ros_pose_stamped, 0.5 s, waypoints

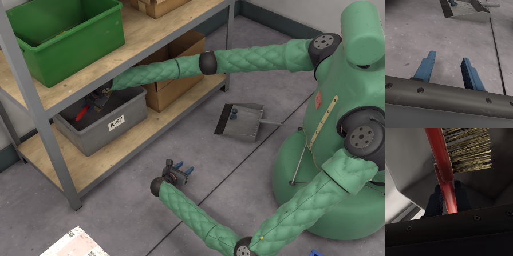R 1101 -343 273, 53 -17 -83, -77 32 -56, 22. L 655 -128 63, -56 -76 -34, -81 59 0, 48. Camera 664 1032 1548, -2 -69 -73, -100 5 -2
right_pose: {position: {x: 1.1008, y: -0.3427, z: 0.2728}, orientation: {x: -0.536, y: 0.793, z: -0.230, w: 0.179}}
right_gripper: {position: 0.0215}
left_pose: {position: {x: 0.6553, y: -0.1280, z: 0.0630}, orientation: {x: 0.371, y: -0.730, z: 0.259, w: 0.512}}
left_gripper: {position: 0.0477}

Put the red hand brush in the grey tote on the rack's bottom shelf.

right_pose: {position: {x: 1.1016, y: -0.3444, z: 0.1750}, orientation: {x: -0.559, y: 0.819, z: -0.104, w: 0.080}}
right_gripper: {position: 0.0000}
left_pose: {position: {x: 0.6552, y: -0.1280, z: 0.0631}, orientation: {x: 0.371, y: -0.730, z: 0.259, w: 0.513}}
